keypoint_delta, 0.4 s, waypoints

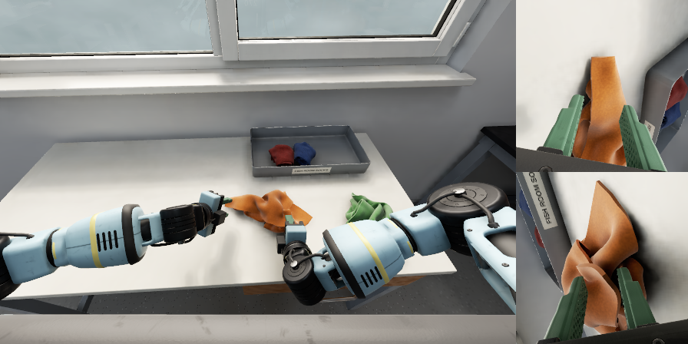R 93 566 297, -1 51 86, 0 86 -51, 31. L -100 554 349, 35 70 63, 27 -72 64, 38. Base. Head 0 48. Camera 1380, 0 74 67, 100 0 0

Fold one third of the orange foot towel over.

R500501505 L489519499526482496520488507 B500500500 E500500
